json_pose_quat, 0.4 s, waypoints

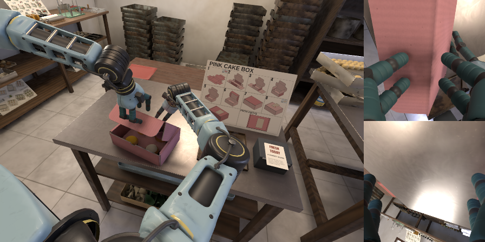R 688 -45 946, 51 36 -78, -85 31 -42, 112, tips 19 -66 131, 19 65 131, -19 66 131, -19 -66 131. L 495 -8 1052, 36 -4 -93, 93 -9 36, 38, tips 19 27 131, 19 -27 131, -19 -27 131, -19 27 131. Base. Camera 76 -277 1447, 73 19 -66, 32 -94 8
{"right": {"position": [0.688, -0.045, 0.946], "rotation": [0.331, -0.587, 0.738, -0.019], "gripper": 0.112, "thumb": [0.019, -0.066, 0.131], "index": [0.019, 0.065, 0.131], "middle": [-0.019, 0.066, 0.131], "ring": [-0.019, -0.066, 0.131]}, "left": {"position": [0.495, -0.008, 1.052], "rotation": [0.137, 0.730, 0.659, 0.123], "gripper": 0.038, "thumb": [0.019, 0.027, 0.131], "index": [0.019, -0.027, 0.131], "middle": [-0.019, -0.027, 0.131], "ring": [-0.019, 0.027, 0.131]}, "base": [0.000, 0.000, 0.000]}

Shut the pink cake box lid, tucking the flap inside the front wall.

{"right": {"index": [0.019, 0.067, 0.131]}, "left": {"position": [0.492, -0.008, 1.004], "rotation": [0.214, 0.711, 0.640, 0.195]}}
